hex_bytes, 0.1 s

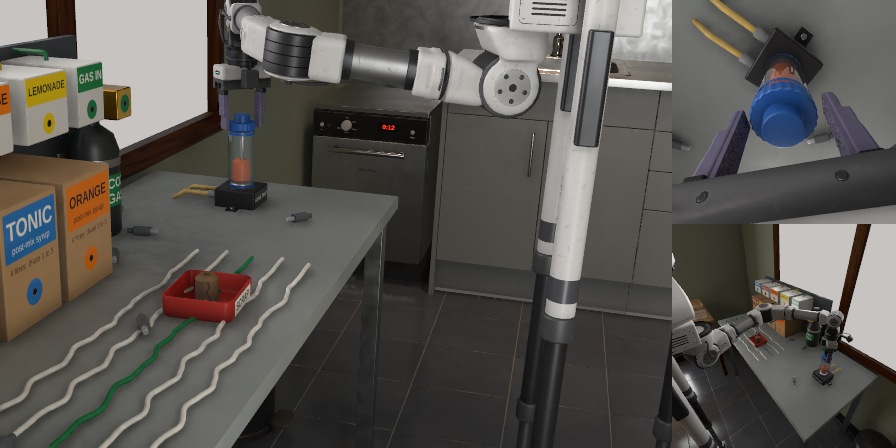R -183 370 1849, 0 100 0, 83 0 55, 67. Base. Camera 547, 1 30 95, 100 -4 0

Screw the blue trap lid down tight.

7F97FC8007FD800574632800800800
